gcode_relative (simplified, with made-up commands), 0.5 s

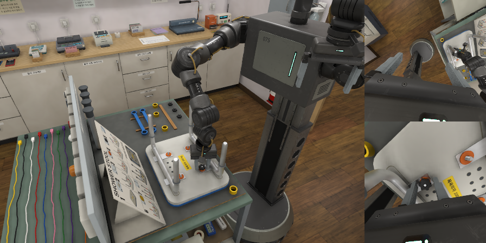R 473 -7 62, 0 0 -100, 87 -49 0, 41. L 302 280 558, 0 0 -100, 64 -76 0, 110. Base. Camera 937 553 876, -43 -67 -61, -84 54 -1

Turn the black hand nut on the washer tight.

T1 G91 G1 X-0.5 Y0.2 Z-0.1 A0.4 B0.1 C-20.0 S19.8
